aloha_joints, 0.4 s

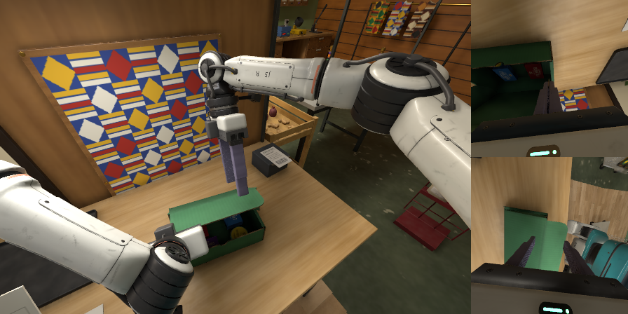R joints 100 12 -101 62 -61 106 -48, 458 -88 1016, -42 -6 -91, -90 -14 42, 75. L joints 101 11 -124 129 -136 87 139, 424 77 904, 67 10 -74, -18 98 -3, 2. Torso joints 386. Base. Camera 153 -18 1364, 75 -17 -64, -22 -98 0
[1.754, 0.199, -2.168, 2.249, -2.370, 1.526, 2.424, 0.01, 1.747, 0.203, -1.755, 1.076, -1.062, 1.853, -0.843, 0.58, 0.386, 0.000, 0.000, 0.000]

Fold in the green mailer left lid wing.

[1.758, 0.208, -2.166, 2.256, -2.372, 1.520, 2.425, 0.14, 1.719, 0.132, -1.778, 1.090, -1.041, 1.776, -0.775, 0.58, 0.385, 0.000, 0.000, 0.000]
